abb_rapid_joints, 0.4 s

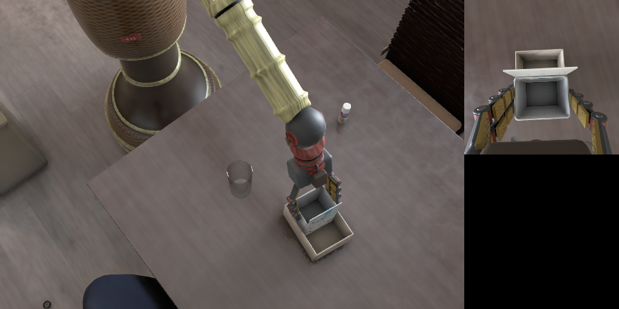R joints -30 64 12 44 -5 40 13, 823 440 118, 31 11 -94, 35 -93 1, 89. Torso joints 287. Camera 1170 235 1271, -41 2 -91, 13 99 -4
MoveAbsJ [-30.0,64.3,11.7,44.3,-5.3,40.3,12.7], vmax, fine, tool0;
g_MoveTo 89.3;
Set_torso [286.6];

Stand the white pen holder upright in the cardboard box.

MoveAbsJ [-30.0,65.9,12.0,43.4,-5.5,38.9,12.8], vmax, fine, tool0;
g_MoveTo 83.7;
